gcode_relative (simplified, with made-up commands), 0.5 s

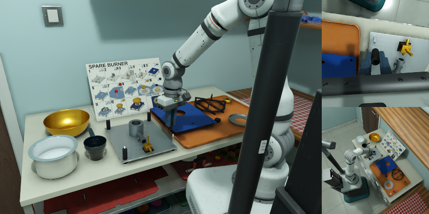R 365 223 124, -1 0 -100, -47 88 0, 16. Base. Camera -451 436 585, 89 -18 -42, -19 -98 3

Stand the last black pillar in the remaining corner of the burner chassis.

G91 G1 X-14.0 Y-11.0 Z-12.1 A2.3 B1.4 C0.0 S11.5
